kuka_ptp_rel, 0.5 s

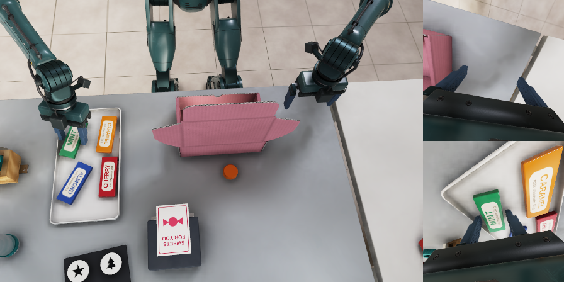R joints 91 64 -103 98 72 -66 55, 523 -377 799, 32 -10 -94, 29 96 0, 53. L joints 89 50 -85 92 90 -94 41, 501 272 872, 0 0 -100, 0 100 0, 110. Torso joints 286. Base. Camera 907 -75 1635, -38 9 -92, 10 99 5

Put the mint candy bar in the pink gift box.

R: PTP_REL {A1 -0.02, A2 0.00, A3 0.12, A4 -0.38, A5 0.62, A6 0.00, A7 -0.80}
R: GRIP(44.5)
